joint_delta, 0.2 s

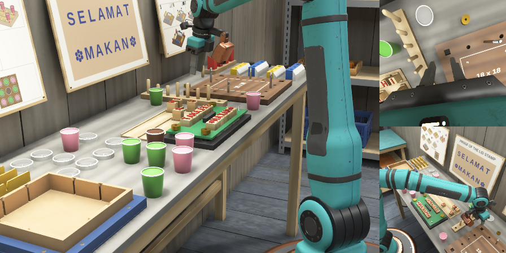R joints 40 6 100 4 63 147, 595 -434 98, 19 -8 -98, -16 -99 5, 36. Camera -34 1165 455, 36 -88 -31, -93 -38 -1

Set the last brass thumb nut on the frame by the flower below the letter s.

R518547451515474545500
